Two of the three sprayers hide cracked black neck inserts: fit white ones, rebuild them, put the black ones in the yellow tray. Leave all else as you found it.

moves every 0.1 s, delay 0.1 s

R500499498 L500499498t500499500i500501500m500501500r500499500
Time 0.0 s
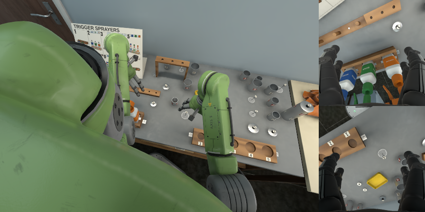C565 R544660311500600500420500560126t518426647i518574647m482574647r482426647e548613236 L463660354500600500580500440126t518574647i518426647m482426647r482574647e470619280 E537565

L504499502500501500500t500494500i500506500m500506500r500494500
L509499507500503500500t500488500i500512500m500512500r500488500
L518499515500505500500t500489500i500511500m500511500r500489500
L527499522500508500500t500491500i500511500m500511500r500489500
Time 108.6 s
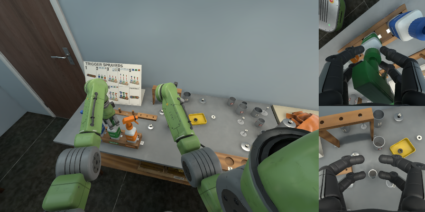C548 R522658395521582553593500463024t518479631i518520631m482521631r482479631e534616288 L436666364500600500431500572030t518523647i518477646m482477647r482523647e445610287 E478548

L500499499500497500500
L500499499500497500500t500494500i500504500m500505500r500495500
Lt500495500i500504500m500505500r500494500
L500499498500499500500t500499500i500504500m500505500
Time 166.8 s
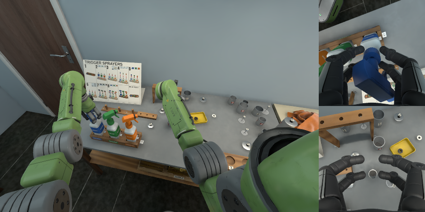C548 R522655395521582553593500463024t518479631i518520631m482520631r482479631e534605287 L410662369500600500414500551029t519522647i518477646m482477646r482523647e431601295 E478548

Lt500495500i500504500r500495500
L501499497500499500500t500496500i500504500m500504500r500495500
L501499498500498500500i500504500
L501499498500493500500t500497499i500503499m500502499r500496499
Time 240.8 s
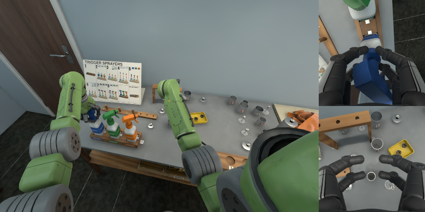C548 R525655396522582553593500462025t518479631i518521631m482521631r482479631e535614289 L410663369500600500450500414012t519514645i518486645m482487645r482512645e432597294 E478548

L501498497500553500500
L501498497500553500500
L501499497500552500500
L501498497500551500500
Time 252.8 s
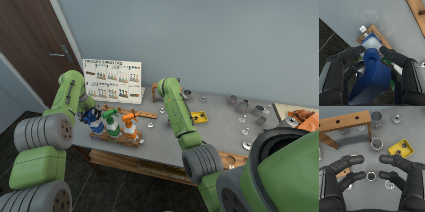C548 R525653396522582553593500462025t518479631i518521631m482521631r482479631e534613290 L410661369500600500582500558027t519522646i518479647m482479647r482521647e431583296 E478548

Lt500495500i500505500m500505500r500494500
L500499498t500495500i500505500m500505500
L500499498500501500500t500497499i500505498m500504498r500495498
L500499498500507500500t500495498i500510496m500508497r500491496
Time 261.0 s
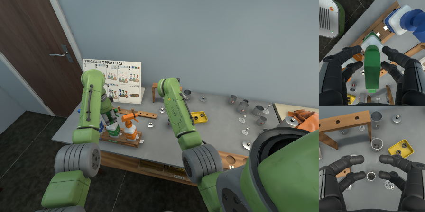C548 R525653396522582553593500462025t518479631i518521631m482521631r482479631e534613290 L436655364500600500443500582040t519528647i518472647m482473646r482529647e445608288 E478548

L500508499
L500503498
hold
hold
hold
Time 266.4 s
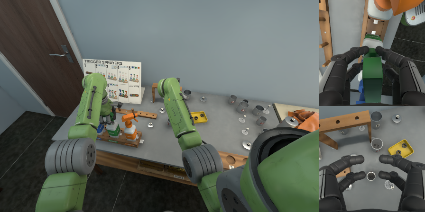C548 R525653396522582553593500462025t518479631i518521631m482521631r482479631e534613290 L436660364500600500487500401011t519514645i518487645m482485645r482514646e445598287 E478548

L500499499501557500500i500516493m500516493
L500498498500557500500t499490496r500484493
L500498498500557500500i500515493
L500498499500557500500
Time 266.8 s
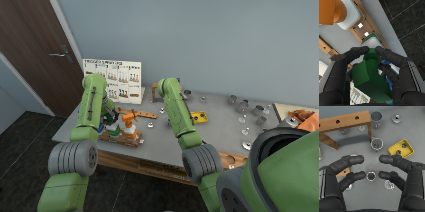C548 R525653396522582553593500462025t518479631i518521631m482521631r482479631e534613290 L436660364500600500419500441010t519513645i518487645m482486645r482514645e445601287 E478548

L500498499500556500500
L500498499500557500500
L500498499500557500500
L500499499501557500500
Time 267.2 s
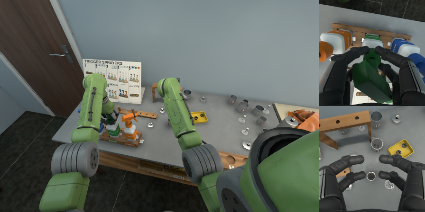C548 R525653396522582553593500462025t518479631i518521631m482521631r482479631e534613290 L436660364500600499402500518010t519513645i518487645m482486645r482514645e445604288 E478548

L500499499501557500500
L500498499500557500500
L500498499500557500500
L500499499500555500500
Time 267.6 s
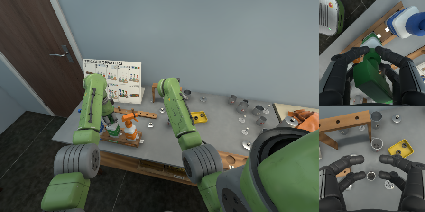C548 R525653396522582553593500462025t518479631i518521631m482521631r482479631e534613290 L436660364500600500445500584010t519513645i518487645m482486645r482514645e445607288 E478548

L500498499500549500500
L500498499500541500500
L500498499500530500500t499493497i500512495m500513495r500487495
L500498499500519500500t499494498i500511496m500511496r500489496
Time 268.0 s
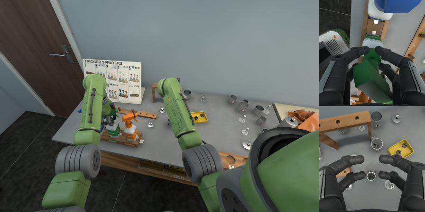C548 R525653396522582553593500462025t518479631i518521631m482521631r482479631e534613290 L436661364500600500502500600010t519513645i518487645m482486645r482514645e445609288 E478548

L500498499500509500500t499493497i500513495m500513495r500487495
Lt499494498i500511496m500511496r500489496
Lt499493497i500513495m500513495r500487495e500510502
Lt499491496i500515493m500515493r500485493e500510502
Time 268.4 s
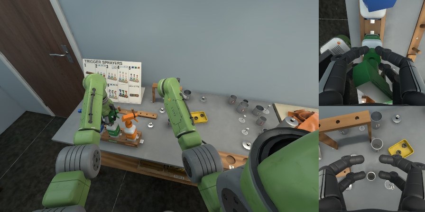C548 R525653396522582553593500462025t518479631i518521631m482521631r482479631e534613290 L436660364500600500520500598011t519513645i518487646m482485645r482514645e445609288 E478548

Li500516493m500516493r500484493
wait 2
Li500515493
Lt500495498i500510496m500510496r500490496
Lt500504500i500499499m500500499r500501499
L500498498500498500500t499509501i500491501m500493501r500508501
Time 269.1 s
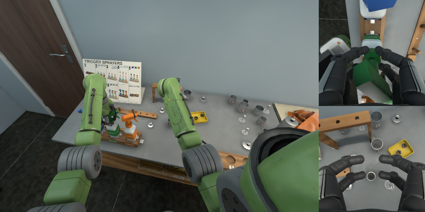C548 R525653396522582553593500462025t518479631i518521631m482521631r482479631e534613290 L436661364500600500520500598010t519513645i518487645m482485645r482514645e445611289 E478548

L500499498500492500500t499510501i500490501m500492501r500509501
L500499498500485500500t499508501i500491501m500492501r500509501
L500500498500472500500t500503501i500496501m500496501r500504501
L500499498500460500500m500499500
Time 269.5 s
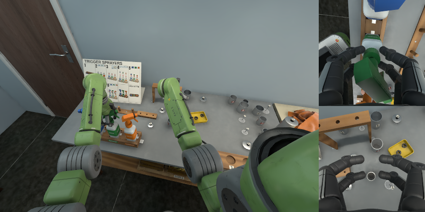C548 R525653396522582553593500462025t518479631i518521631m482521631r482479631e534613290 L436660364500600500512500599028t518522646i518479646m482479646r482521646e445611289 E478548

L500499498500451500500t500499500i500501500
L500500498500446500500m500501500r500499500
L500500498500443500500
L500499498500442500500
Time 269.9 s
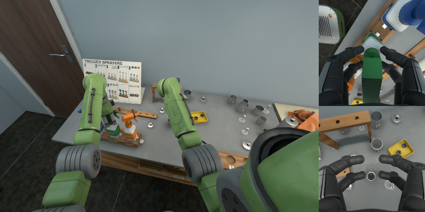C548 R525653396522582553593500462025t518479631i518521631m482521631r482479631e534613290 L436660364500600500446500584031t518523647i518477647m482477646r482524647e445609288 E478548

L500499499501443500500
L500499498500443500500
L500499498500443500500
L500499499500443500500
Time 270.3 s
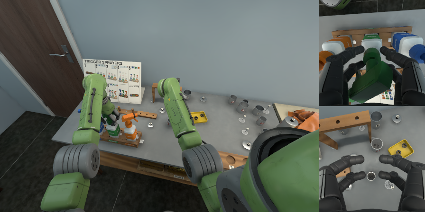C548 R525653396522582553593500462025t518479631i518521631m482521631r482479631e534613290 L436661364500600500404500528030t518523647i518477647m482477647r482523647e445606288 E478548

L500500499500443500500
L500499498500442500500
L499499498500442500500
L499499498500443500500
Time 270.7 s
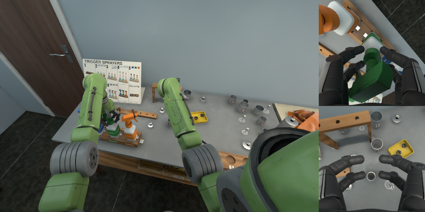C548 R525653396522582553593500462025t518479631i518521631m482521631r482479631e534613290 L436660364500600500420500440030t518523647i518477647m482477647r482523647e445602287 E478548

L500499499500443500500
L500499498500443500500
L500499498501443500500
L500499498501444500500
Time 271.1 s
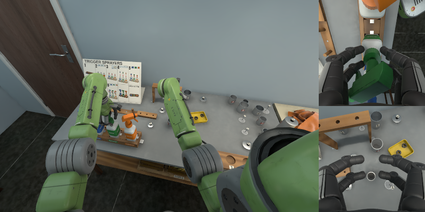C548 R525653396522582553593500462025t518479631i518521631m482521631r482479631e534613290 L436660364500600499488499401030t518523647i518477647m482477647r482523647e445598288 E478548

L500499498500451500500
L500499499500459500500
L500499499500471500500
L500499498500481500500
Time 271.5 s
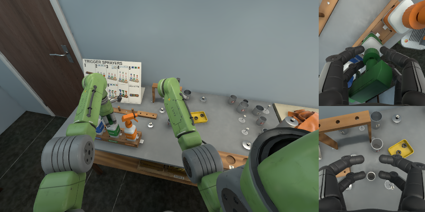C548 R525653396522582553593500462025t518479631i518521631m482521631r482479631e534613290 L436660364500600500550500413030t518523647i518477647m482477647r482523647e445594287 E478548

L500499498501491500500
L500499498501497500500
hold
hold
